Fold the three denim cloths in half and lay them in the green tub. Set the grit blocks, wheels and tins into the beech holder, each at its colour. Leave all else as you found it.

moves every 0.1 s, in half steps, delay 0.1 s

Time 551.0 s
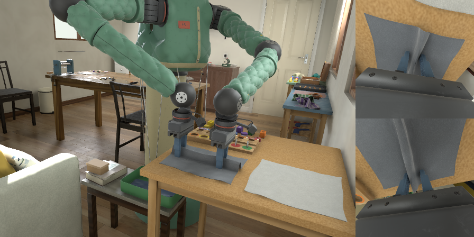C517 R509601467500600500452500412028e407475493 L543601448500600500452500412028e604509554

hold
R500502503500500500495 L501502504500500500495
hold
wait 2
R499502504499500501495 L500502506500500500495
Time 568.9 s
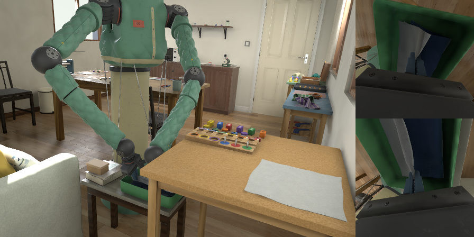C517 R458674549519591536458541419003e365527532 L492674532519591536458541419003e526547603

L497500497501500499500
R500498500
L501496501
hold
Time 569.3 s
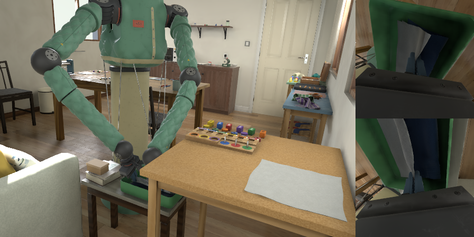C517 R457675548520591537458542419003e364528533 L491675530519591537459542419003e521548603

hold
hold
R499496501500500500510 L500496503500500500510
R499496501500500500509 L500496503500500500509
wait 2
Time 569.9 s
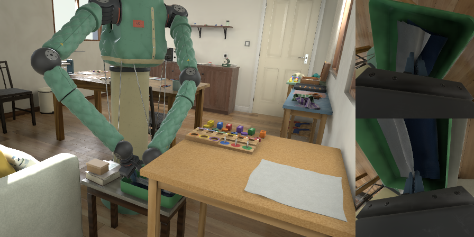C517 R456675547520591537459542420008e364528533 L491675530519591537459542419012e520548603

R501496501500500500511 L500494503500500500511
hold
hold
R500498503
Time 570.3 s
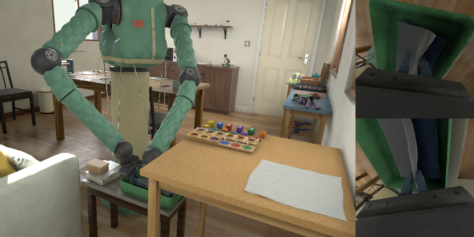C517 R457675547520590538459543420017e364528533 L491675530519591538459542419023e520548603

R500498503499500501511 L501496504500500500511
hold
hold
hold
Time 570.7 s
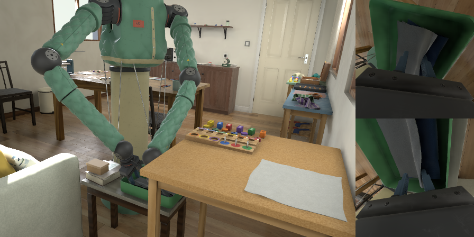C517 R457675547520591537458542419034e364528533 L491675530519591538459542419034e520548603

R500492500 L499492501
R499484499 L499484499
R496472493 L497472494
R493460490 L496460490
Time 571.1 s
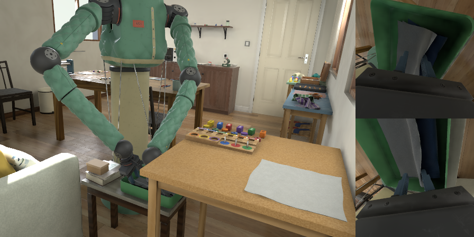C517 R456673547520591537458542419034e364527533 L491673530519591538459542419034e521547602

R493450487 L491448489e503478483
R493442487 L491440486e507470482
R493436487499500501500 L493436487497500503500
R494436492494500503500 L493436490493500504500
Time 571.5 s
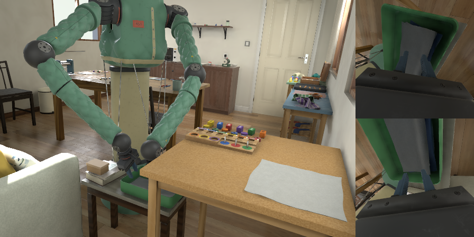C517 R455663544520591537458542419034e359521530 L489663526519591537458542419034e527542600

R494436492487500507503 L496436493487500507503
R496438493480500511500 L494438494479500510500
R496438496475500514507e515444476 L496438496476498513510
R496436496473500513500e515448479 L496436496475498514500
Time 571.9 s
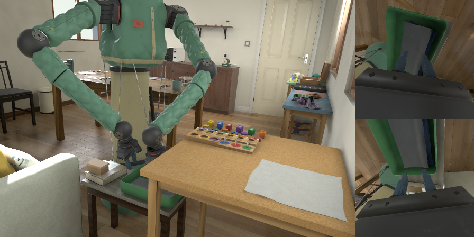C517 R454650542514595527456531416043e356510526 L488650525514595526456530415043e541535600

R494440497475498514508 L494440497475500514508
R494444497475500514500 L496444496475500514500e561478518
R494452497476500513508 L496452496476500513508
R496466499479500513500e508498497 L497464497479500510500
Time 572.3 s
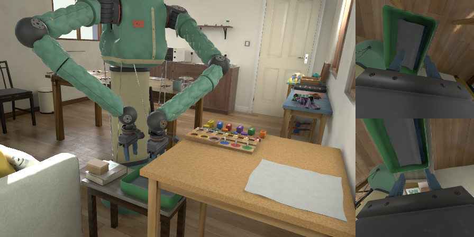C517 R452639541505600509454510412059e357499523 L487639523505600508455510411059e558529604

R499480499486500509500e508506500 L497478500486500509500
R500490500e507510501
Re506504500 L500498503499500501500
L499498501
